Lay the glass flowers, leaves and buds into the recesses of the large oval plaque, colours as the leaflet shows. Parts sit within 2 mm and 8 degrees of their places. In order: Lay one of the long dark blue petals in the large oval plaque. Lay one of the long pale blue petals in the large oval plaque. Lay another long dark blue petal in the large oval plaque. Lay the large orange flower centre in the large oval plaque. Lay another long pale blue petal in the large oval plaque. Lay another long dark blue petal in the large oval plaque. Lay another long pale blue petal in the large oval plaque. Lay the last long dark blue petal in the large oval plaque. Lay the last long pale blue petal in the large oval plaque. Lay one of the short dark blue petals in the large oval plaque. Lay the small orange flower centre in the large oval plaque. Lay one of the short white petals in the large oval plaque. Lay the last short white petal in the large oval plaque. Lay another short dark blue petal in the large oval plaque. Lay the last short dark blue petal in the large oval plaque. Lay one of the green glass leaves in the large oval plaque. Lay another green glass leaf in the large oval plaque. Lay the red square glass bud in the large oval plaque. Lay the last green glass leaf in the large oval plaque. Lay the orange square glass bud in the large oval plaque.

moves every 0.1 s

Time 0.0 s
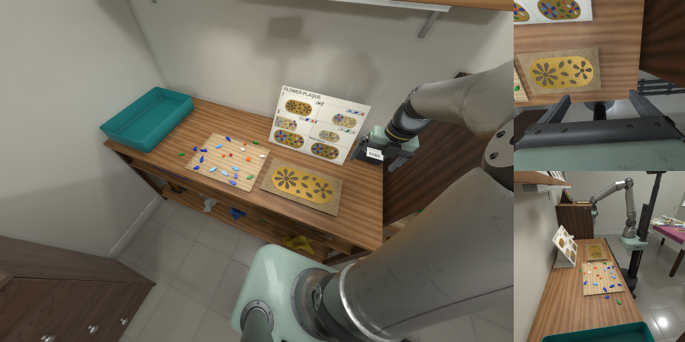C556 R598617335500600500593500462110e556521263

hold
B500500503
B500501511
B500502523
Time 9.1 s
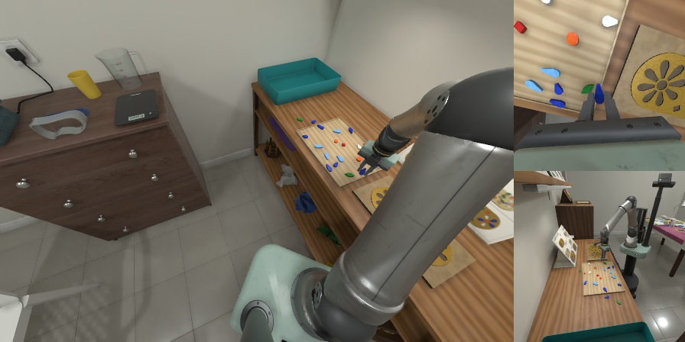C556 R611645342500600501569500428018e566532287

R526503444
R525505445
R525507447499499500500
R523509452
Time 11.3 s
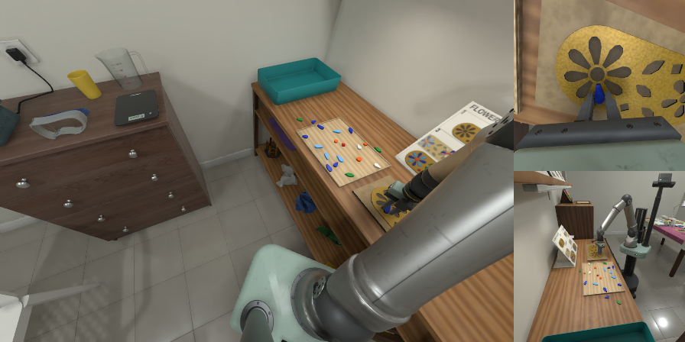C556 R626657310500600500571500430028e577530277

hold
hold
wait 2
R500494500
R500488501500501500505
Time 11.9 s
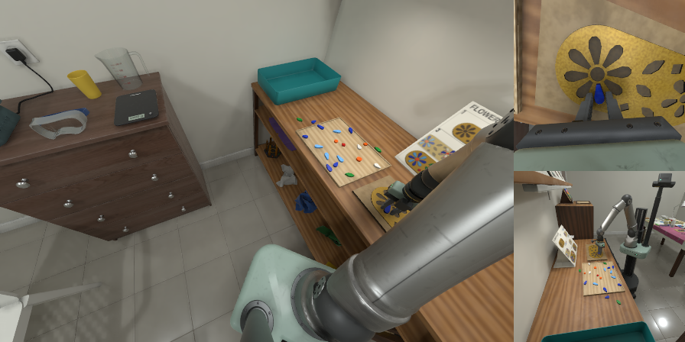C556 R626656310500600500571500430024e576530276

R496485507500503500500
R490485516500506500500
R482485530500510500500
R476487540500514500500
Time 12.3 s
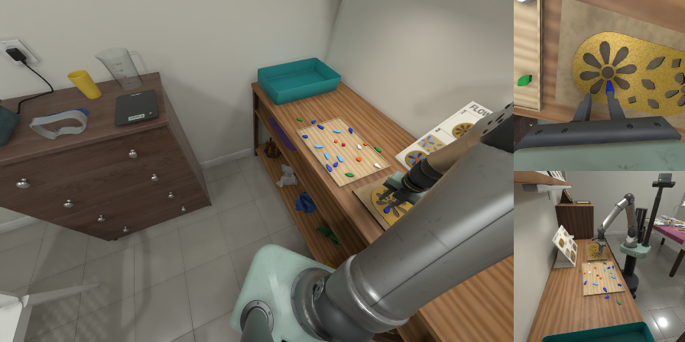C556 R623650315500600500566500425029e571528276

R472491547500517500500e482504519
R470494549500518500500
R469496551500518500500
R470498551500519501500
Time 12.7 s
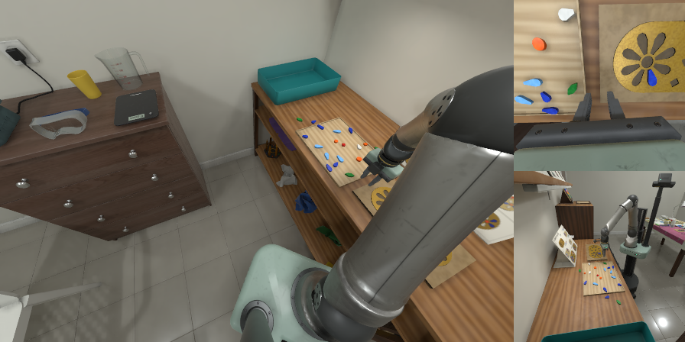C556 R611646336501600500545500410029e563530285

R470499551501519501500
R470500551501519500500
R469501551500518500500
R469503551500518500500
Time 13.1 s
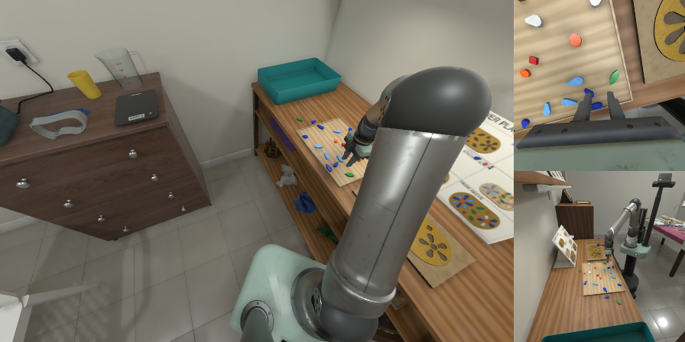C556 R596646361500600500513500401029e557537297

R470505550501519500500
R470507550501518500500
R472510547500517500500
R475512541500515500500
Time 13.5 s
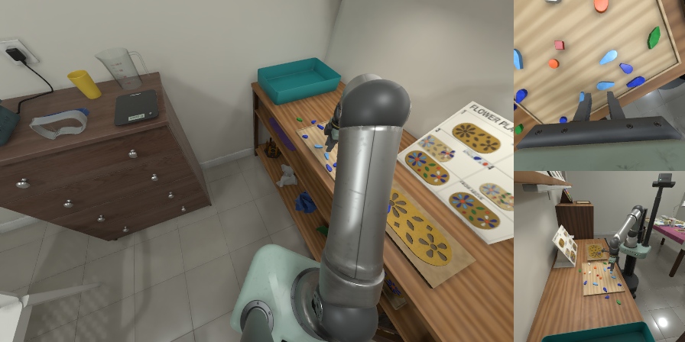C556 R582649383500600499486499401029e550548310

R482514530501511500500
R490514519501507500500
R496510509
R499506502
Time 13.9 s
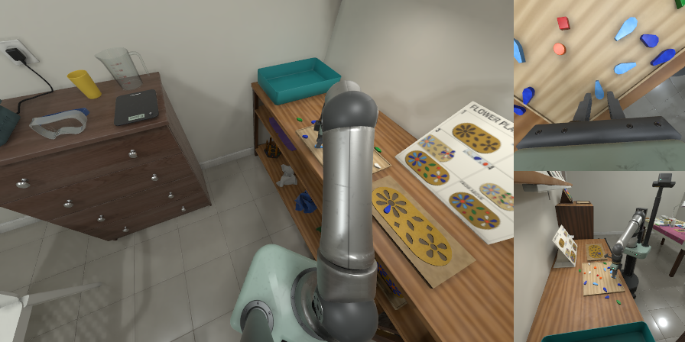C556 R577654393500600499474500403029e547556317

R500503499
hold
hold
hold
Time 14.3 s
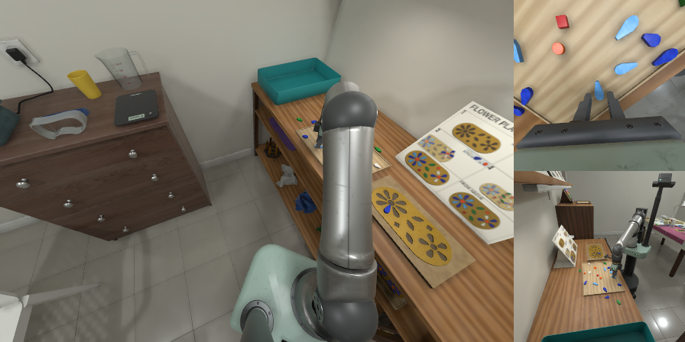C556 R577655393500600500474500403029e547556317

R500505500
R499510500500501500496
R499508500
R499502500500500500496
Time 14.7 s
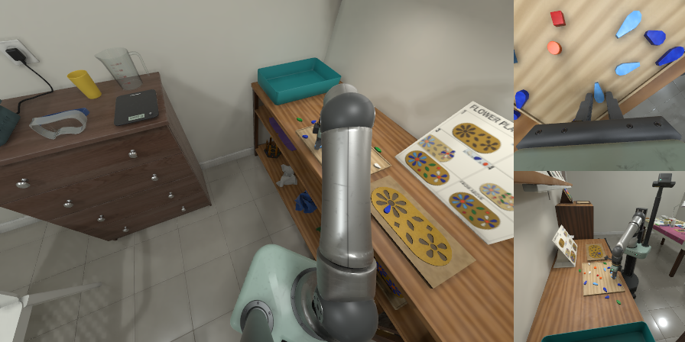C556 R577658393500600500473500404020e547558318

hold
R500500500500500500496
hold
R500500500500500500496
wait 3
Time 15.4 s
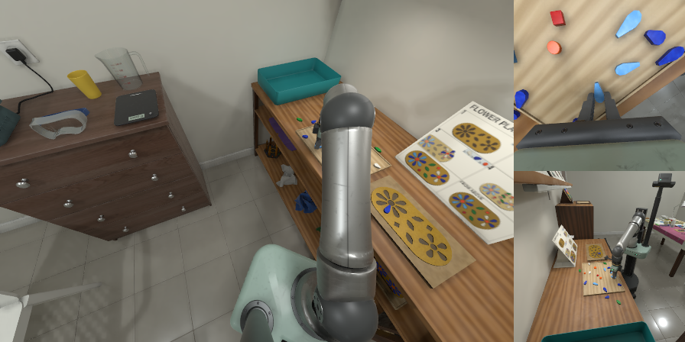C556 R576658393500600500473500404018e547558318

R500494500
R501487499
R505483492
R511482483500499500500
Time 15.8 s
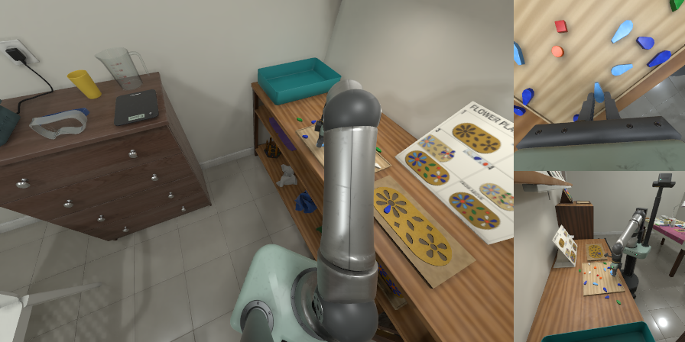C556 R578652390500600500474500404018e547555316

R519483469500498500500
R526486458500498500500
R530489452500497500500
R531492449499497500500
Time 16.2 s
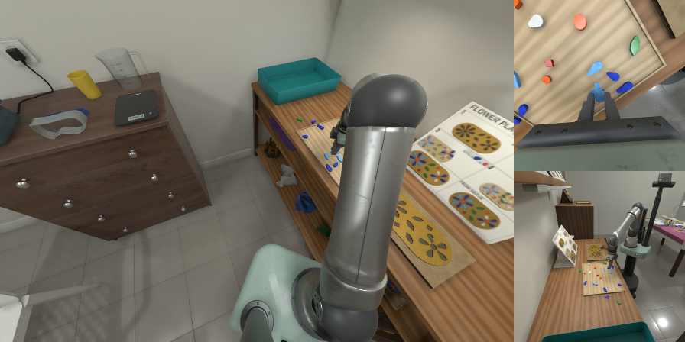C556 R590647371500600501478501402018e551543305

R531494448499497500500
R532496448499497500500
R532498447499497500500
R532500447500497500500
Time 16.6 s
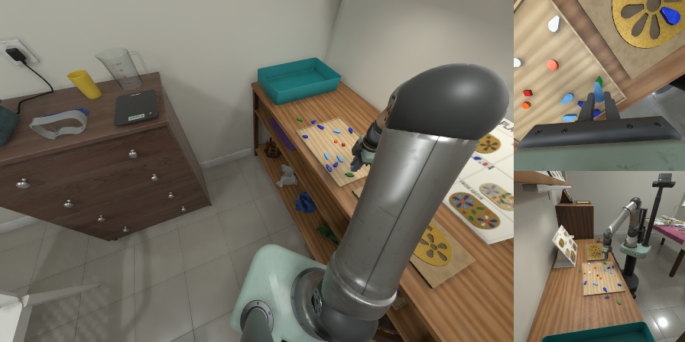C556 R602645351500600500482500402018e557534292

R532501448500497500500
R531503449499497500500
R530507451499497500500
R527510455500497500500
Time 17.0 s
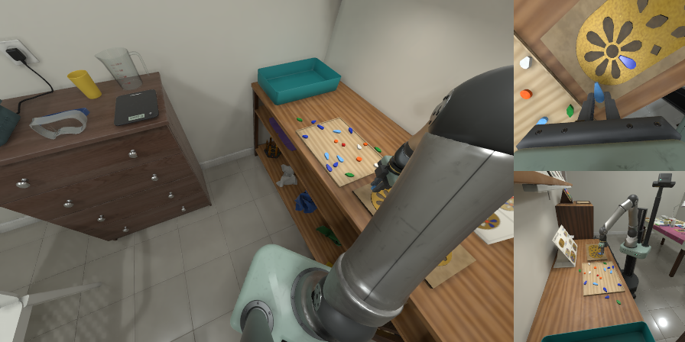C556 R617648326500600500487500401018e564530283

R520514466
R513516478
R507513490
R502508498
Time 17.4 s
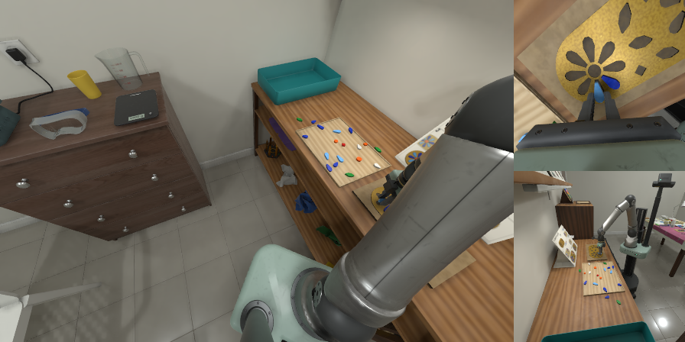C556 R622653317500600500488500401018e569530282

R500505500
R500503500500499500500
hold
hold
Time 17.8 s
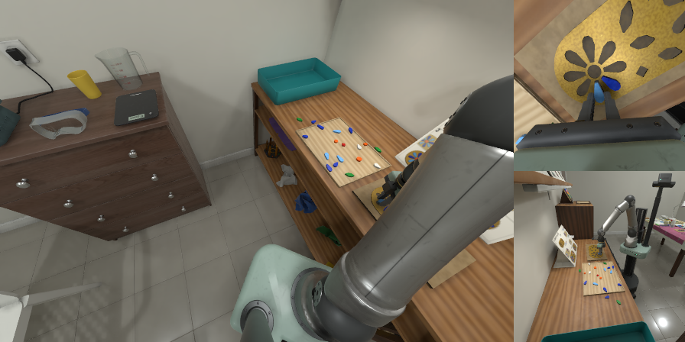C556 R622655317500600500489500401018e569531283

R500502500
R500505500
R500506500
R500505500
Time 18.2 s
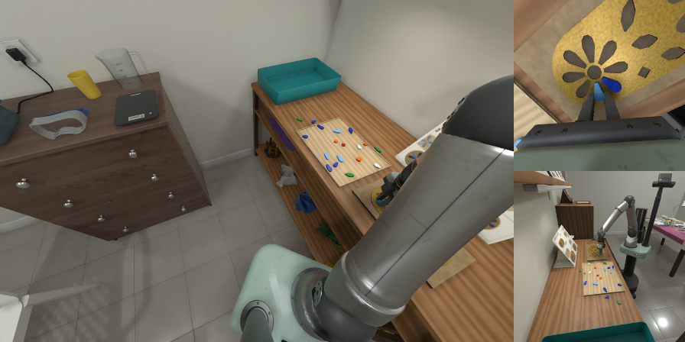C556 R622657317500600500489500401018e570532284

hold
R500501500
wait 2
R500500500500500500510
R500500500500500500506
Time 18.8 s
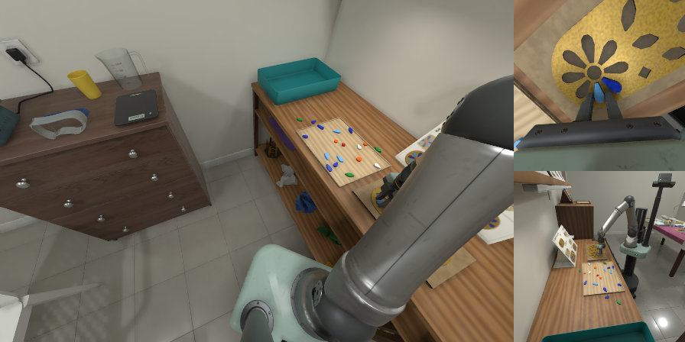C556 R622657317500600500489500401025e570532284

hold
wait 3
R500495500
R499489501500500500505
R496484509500502501500
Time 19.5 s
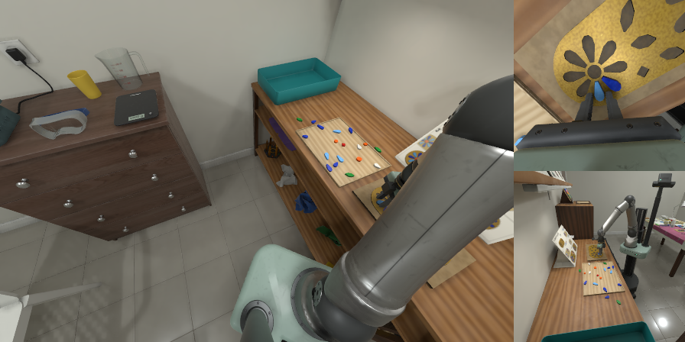C556 R622655317500600500489500401029e569531283

R493483519500504501500
R488486534500506502500
R483488546500509504500
R480491554501510504500
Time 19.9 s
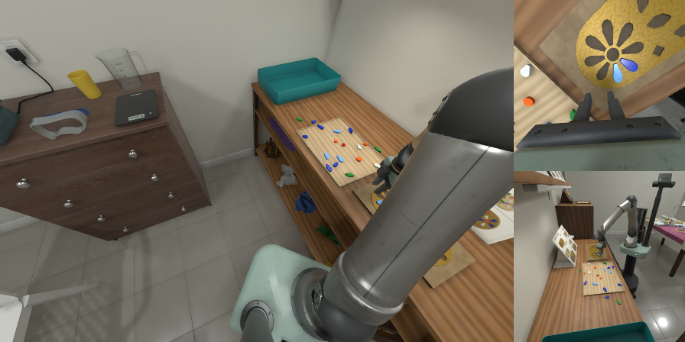C556 R617648331496600500479500402029e566532286

R479493557502511504500e491513526
R479496558502511504500
R479497559502511504500
R480498559502511504500
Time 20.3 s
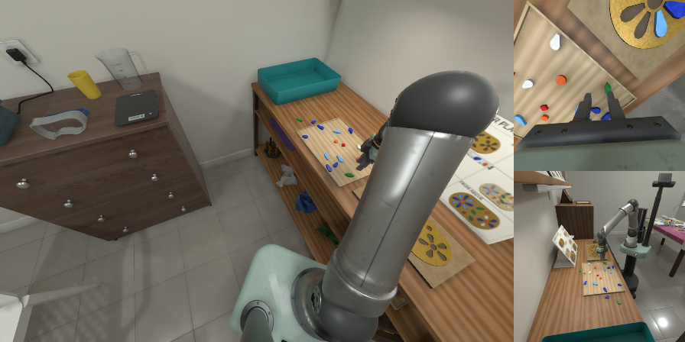C556 R609646354491600503465500406029e562539298

R481499559502511504500
R481500559502511504500
R482501559503511504500
R483502560503510504500
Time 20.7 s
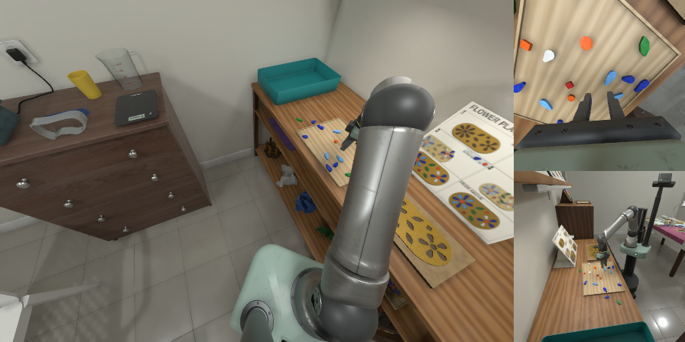C556 R599646384486599508447500415029e561550311

R484503560503510504500
R484505560503511503500
R485507560504511503500
R487509557504510503500
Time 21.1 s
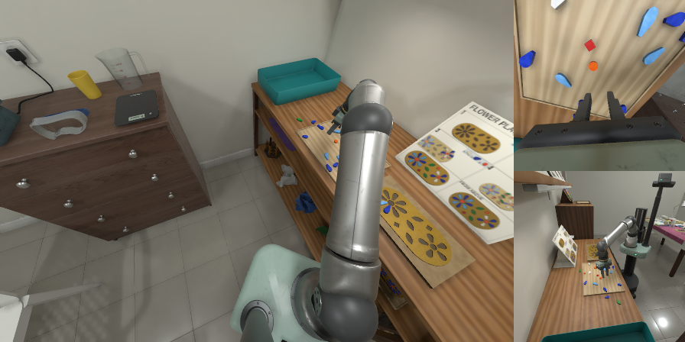C556 R592648411482597515434499424029e563568323

R490511551503509502500
R492513538503506502500
R496514524503504501500
R500510512
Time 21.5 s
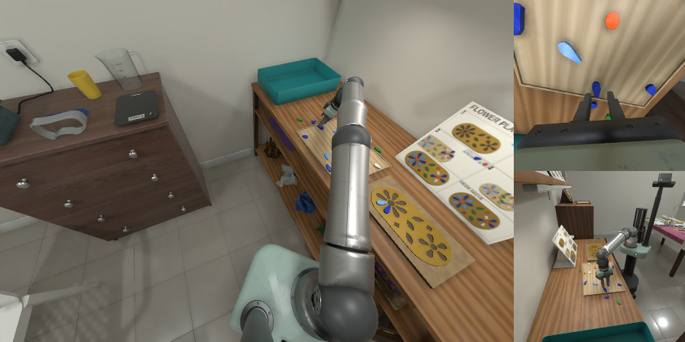C556 R588653427481596520427500431029e568590331

R500507504501501500500
hold
hold
R501502501
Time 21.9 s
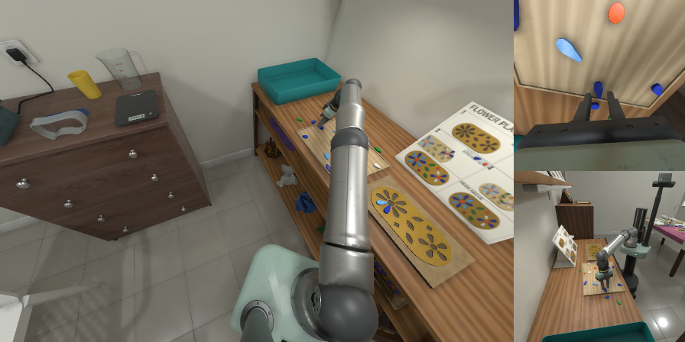C556 R588655428482596521427500432029e568591331

R501504502500501500500
R501507502
R501507501
hold
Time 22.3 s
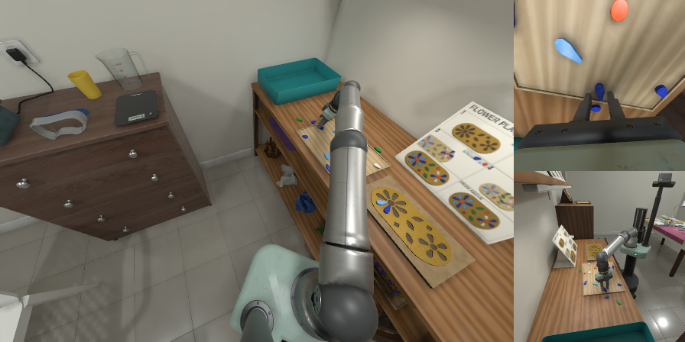C556 R588657429482596521426500433029e569594332

R500502500
R500500500500500500496
hold
R500500500500500500496
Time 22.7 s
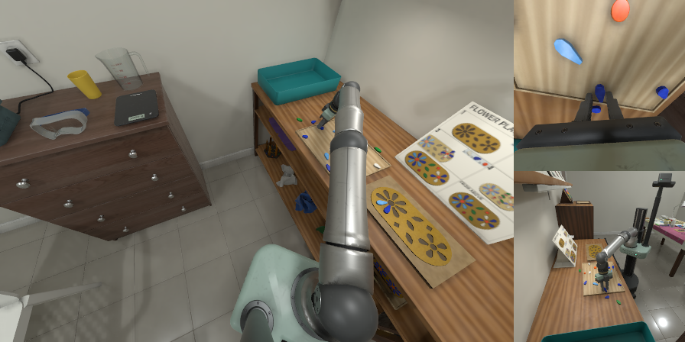C556 R588658429482596521426500433025e569594332

hold
R500500500500500500496
hold
R500500500500500500496
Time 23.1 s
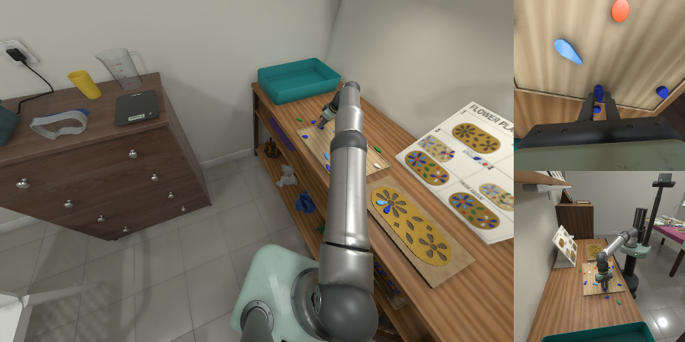C556 R588658429482596521426500433018e569594332

hold
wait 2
R500494500
R500487498500499500500
R503483491500496500500
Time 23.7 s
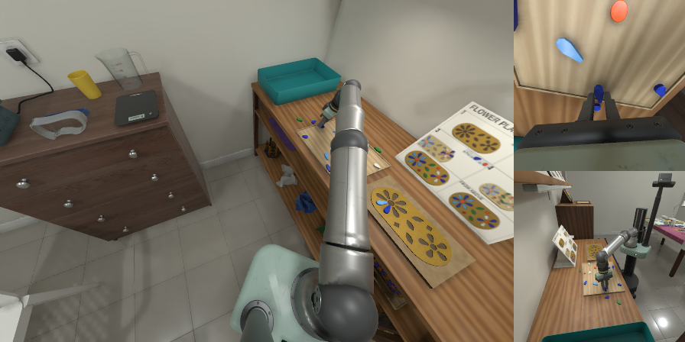C556 R588656429482596521426500433018e569593332

R507483481500491500500
R512484466500485500500
R517486453499480500500
R520488445499477500500
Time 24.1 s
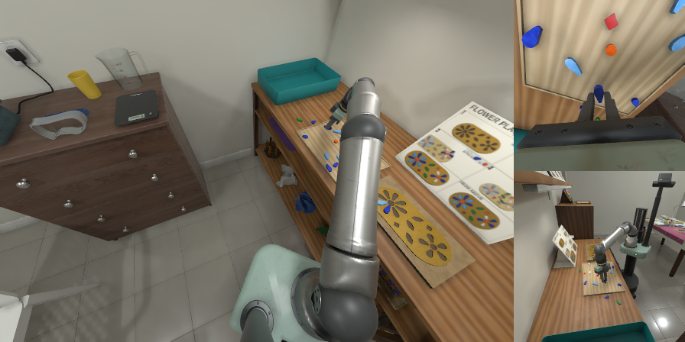C556 R593648415478596516443501418018e568574325

R522492443499475500500
R523494442499474500500
R525496442499475500500e509473478
R526496442499476500500
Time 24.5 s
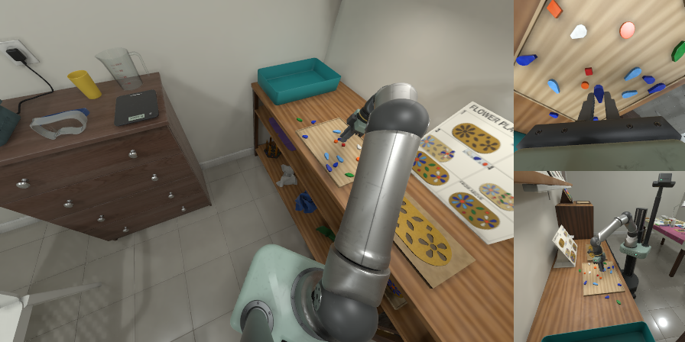C556 R603645389473596507477501403018e572558314

R527498442499476500500
R529499443499475500500
R530500444499476500500
R530501444499476500500
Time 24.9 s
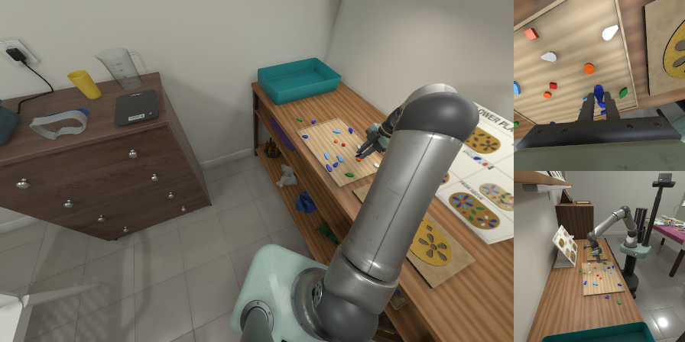C556 R614645367473596498510501401018e577549304

R531502444499476500500
R533503445499477500500
R534505447500477500500
R532507450500478500500
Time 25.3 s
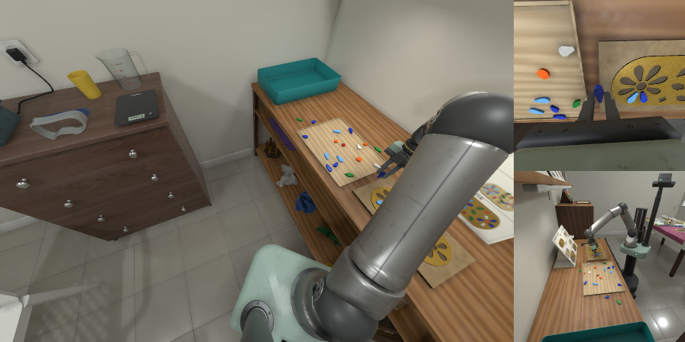C556 R627646342475596488544501410018e584545296

R529509455499480499500
R523512466499485499500
R516514478500490500500
R508512490500495500500
